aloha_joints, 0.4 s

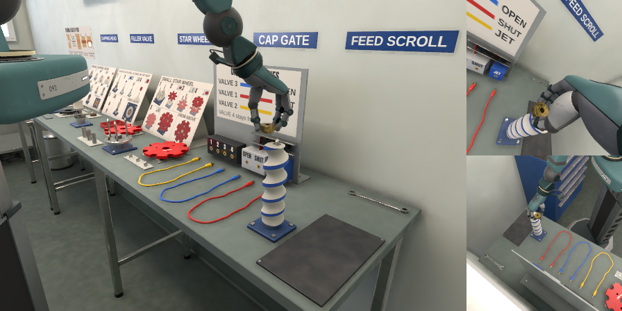R joints -15 32 126 -15 0, 533 141 1083, 0 0 -100, 97 25 0, 28, tips 15 24 124, 24 66 126, 6 67 125. Torso joints 857. Camera 390 -533 1268, 9 93 -36, 100 -9 1
[-0.259, 0.567, 2.195, -0.264, 0.008, 0.29, 0.015, 0.024, 0.124, 0.024, 0.066, 0.126, 0.006, 0.067, 0.125, 0.857]

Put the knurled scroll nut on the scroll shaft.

[-0.200, 0.572, 2.168, -0.250, 0.000, 0.14, 0.016, 0.040, 0.120, 0.023, 0.058, 0.124, 0.006, 0.059, 0.122, 0.857]
